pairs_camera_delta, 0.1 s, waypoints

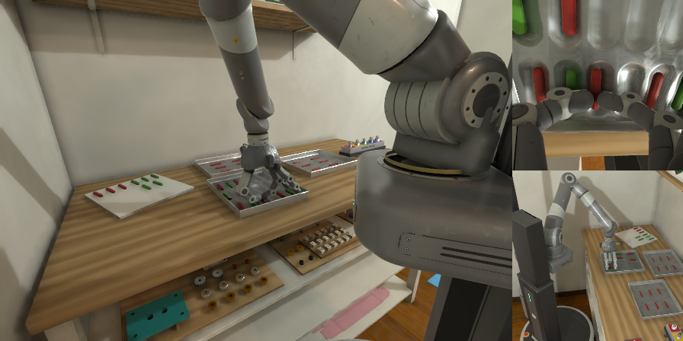R 19 87 724, 7 93 35, 86 -23 44, 4, tips 0 -17 158, 30 115 165, 0 10 160, -30 115 165. Base. Camera 332, -3 -95 -32

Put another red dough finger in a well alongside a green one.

position x=+0 y=-2 z=-1 rotation rx=+0.1 ry=-0.1 rz=+0.0 grip=+15 thumb thumb_x=+0 thumb_y=-9 thumb_z=+0 index index_x=+0 index_y=+3 index_z=-2 middle middle_x=+0 middle_y=+11 middle_z=+0 ring ring_x=+0 ring_y=+3 ring_z=-2 | base forward=+0 left=+0 turn_left=+0.0
